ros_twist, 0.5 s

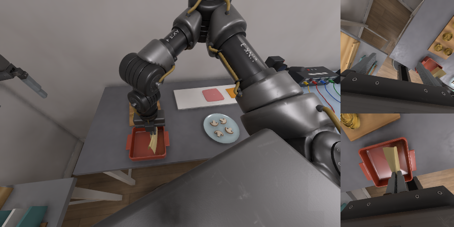R 373 -74 131, -1 0 -100, -36 -93 0, 3. L 552 277 322, 0 0 -100, 0 -100 0, 110. Base. Head -26 52. Camera 118 -33 572, 56 -27 -78, -44 -90 0

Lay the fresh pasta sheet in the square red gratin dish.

right_twist: {linear: {x: 0.028, y: 0.073, z: -0.110}, angular: {x: 0.00, y: 0.00, z: 0.00}}
right_gripper: {position: 0.000}
left_twist: {linear: {x: 0.000, y: 0.000, z: 0.000}, angular: {x: 0.00, y: 0.00, z: 0.00}}
left_gripper: {position: 0.110}
cmd_vel: {linear: {x: 0.000, y: 0.000}, angular: {z: 0.000}}
head: {pan: 0.00, tilt: 0.00}
